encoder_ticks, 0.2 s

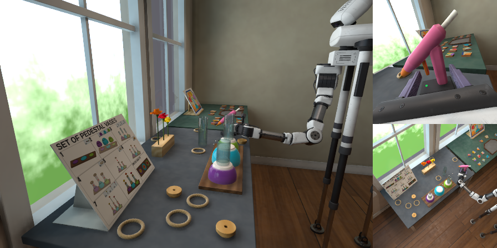R joints -84 31 66 85 -110 -69 -100, 773 143 862, 63 -77 -7, -78 -63 0, 69. Torso joints 679. Base. Camera 411 1588 1255, 43 -87 -26, -90 -44 0
1094,2400,2797,3020,791,1263,906,69,679,0,0,2048

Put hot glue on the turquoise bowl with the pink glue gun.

1124,2398,2793,3014,797,1289,907,69,679,0,0,2048
